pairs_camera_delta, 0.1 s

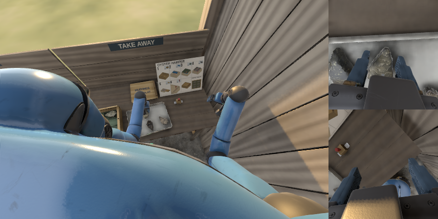R 334 -44 702, 5 10 99, 93 36 -8, 94. L -165 12 953, 0 46 89, 100 -5 3, 52. Base. Camera 878, 0 -46 -89

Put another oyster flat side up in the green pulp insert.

R: position x=+0 y=+0 z=+0 | L: position x=+0 y=+0 z=+0 grip=-39 | base forward=+0 left=+0 turn_left=+0.0
